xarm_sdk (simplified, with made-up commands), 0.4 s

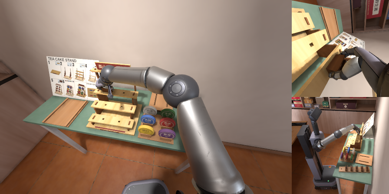R 598 184 180, 48 -13 -87, 26 97 0, 55, tips 12 6 105, 20 73 105, 6 73 105, -9 36 47. Base. Head -5 45. Camera 132 -8 558, 70 -6 -71, -9 -100 0
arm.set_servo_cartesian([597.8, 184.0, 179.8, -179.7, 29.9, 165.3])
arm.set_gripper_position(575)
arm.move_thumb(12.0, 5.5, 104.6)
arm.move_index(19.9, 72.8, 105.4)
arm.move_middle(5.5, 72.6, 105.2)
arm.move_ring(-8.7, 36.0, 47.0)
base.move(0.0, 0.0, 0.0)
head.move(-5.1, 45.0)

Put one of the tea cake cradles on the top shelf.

arm.set_servo_cartesian([596.8, 184.8, 184.4, -179.7, 29.8, 165.4])
arm.set_gripper_position(676)
arm.move_thumb(11.9, 0.2, 104.4)
arm.move_index(20.3, 78.1, 105.4)
arm.move_middle(5.9, 78.1, 105.1)
arm.move_ring(-8.7, 36.1, 47.0)
base.move(-0.1, 0.0, 0.0)
